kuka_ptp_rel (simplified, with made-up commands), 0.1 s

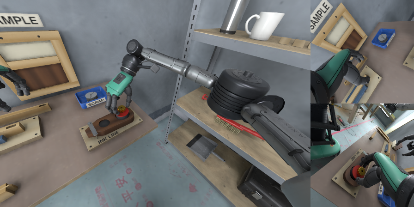R joints 105 15 -85 55 124 -90 -85, 572 1 79, 0 1 -100, -60 80 1, 41, tips 15 19 124, 23 75 125, 7 75 126, -10 40 66, -21 39 60. L joints 99 72 -65 110 72 -78 37, 573 301 158, 0 0 -100, -100 1 0, 60, tips 15 -9 124, 23 -84 126, 6 -84 125, -10 -40 66, -21 -39 59. Torso joints 132. Base. Camera 213 -23 394, 73 -23 -64, -24 -97 7

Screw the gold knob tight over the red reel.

R: PTP_REL {A1 0.29, A2 -4.37, A3 -0.08, A4 -6.82, A5 -1.34, A6 -5.14, A7 -7.61}
R: GRIP(41.6)
L: GRIP(59.7)
